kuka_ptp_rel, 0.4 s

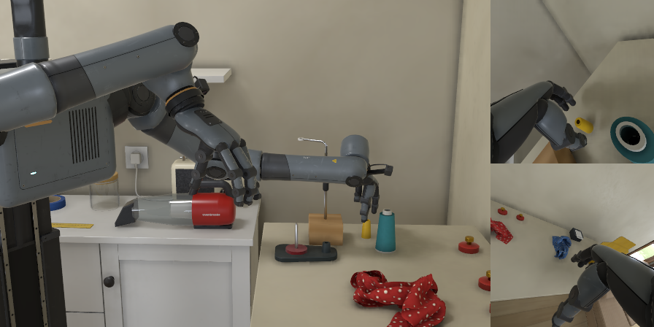R joints 88 47 -60 106 -116 93 -106, 504 25 341, 0 0 -100, 100 0 0, 96, tips 17 -13 122, 29 106 124, 6 107 125, -18 107 121. L joints 12 48 14 58 5 -80 78, 413 769 73, 0 0 -100, 23 -97 0, 60, tips 17 -8 124, 27 -84 125, 6 -85 125, -13 -40 67. Torso joints 733. Base. Camera 1125 -736 631, -58 77 -25, 80 60 -1

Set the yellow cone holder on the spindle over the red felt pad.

R: PTP_REL {A1 -0.01, A2 0.12, A3 0.05, A4 0.21, A5 0.03, A6 0.04, A7 0.09}
L: PTP_REL {A1 0.77, A2 -1.32, A3 -1.56, A4 -4.03, A5 -0.86, A6 3.85, A7 1.52}
L: GRIP(31.7)
L: SET_thumb({thumb_x 0.0, thumb_y -13.2, thumb_z 0.1})
L: SET_index({index_x -0.7, index_y 9.3, index_z 0.1})
L: SET_middle({middle_x 0.0, middle_y 9.8, middle_z 0.1})
